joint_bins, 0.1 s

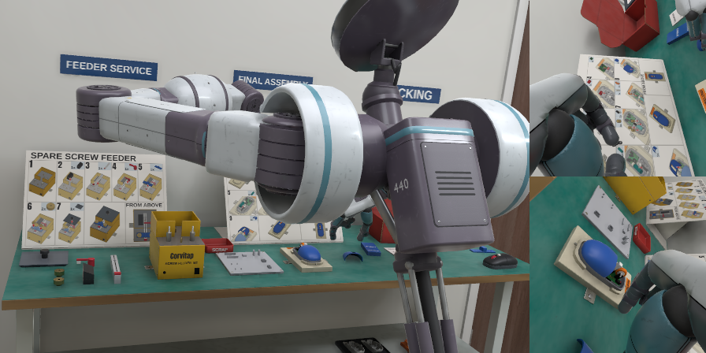R joints 121 73 -111 116 88 -32 -42, 662 -299 83, 36 -10 -93, 26 96 -1, 43, tips 21 15 153, 21 101 155, 9 54 93. L joints 119 37 -85 104 71 -55 -6, 787 -15 277, 40 12 -91, -32 95 -2, 3, tips 24 -42 133, 26 -75 135, 9 -54 92. Torso joints 432. Base. Camera -741 604 563, 90 -39 -19, -38 -92 9

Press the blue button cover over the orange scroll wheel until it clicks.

125 128 128 126 125 132 129 91 128 128 128 128 128 128 128 128 128 128 128 128 128 128 128 128 7 128 128 128 128 128 128 128 128 128 128 128 128 128
